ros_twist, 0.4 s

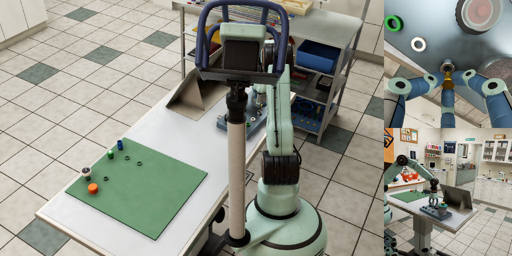R 442 -284 95, -1 0 -100, 58 -81 0, 13, tips 0 -14 146, 12 7 147, -13 8 146. Base. Camera -721 733 1225, 67 -37 -64, -49 -87 0

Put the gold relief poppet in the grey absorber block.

twist: {linear: {x: 0.000, y: -0.001, z: -0.004}, angular: {x: 0.00, y: 0.00, z: 0.00}}
gripper: {position: 0.000}
thumb: {thumb_x: 0.000, thumb_y: 0.000, thumb_z: 0.000}
index: {index_x: 0.000, index_y: 0.000, index_z: 0.000}
middle: {middle_x: 0.000, middle_y: 0.000, middle_z: 0.000}
cmd_vel: {linear: {x: 0.000, y: 0.000}, angular: {z: 0.000}}
